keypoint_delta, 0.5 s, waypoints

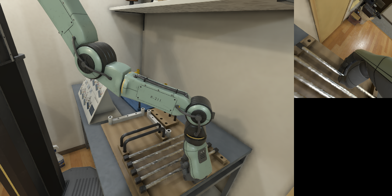R 170 480 371, -25 86 44, 43 50 -75, 7, tips 19 43 148, 31 69 150, 8 69 150, -13 48 76. Base. Camera 524, 2 46 89, 100 -5 0

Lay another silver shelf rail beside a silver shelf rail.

R500487499502504496496497506t501514496i499493497m499492497r500501494 B500500500
